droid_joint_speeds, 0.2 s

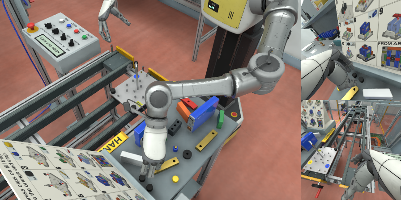R joints 43 65 -22 105 -97 82 -127, 564 -228 173, -25 46 -85, 96 -1 -29, 104, tips 9 -10 133, 25 112 135, 7 113 135, -11 113 131. L joints 74 43 -69 66 47 -80 100, 860 322 107, 13 -10 -99, -57 -82 0, 29, tips 15 -28 134, 25 -73 135, 7 -73 135, -11 -43 71. Torso joints 706. Base. Camera 1049 573 815, -41 -48 -78, -77 64 0

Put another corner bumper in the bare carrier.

[0.01, 0.00, 0.00, 0.00, 0.00, 0.01, 0.00, 0.00, 0.000, 0.000, 0.000, 0.000, 0.000, 0.000, 0.000, 0.000, 0.000, 0.000, 0.000, 0.000, 0.02, -0.17, -0.16, -0.47, 0.02, -0.03, 0.46, 0.72, 0.000, 0.000, 0.000, 0.000, 0.000, 0.000, 0.000, 0.000, 0.000, 0.000, 0.000, 0.000, -0.004, 0.000, 0.000, 0.00]
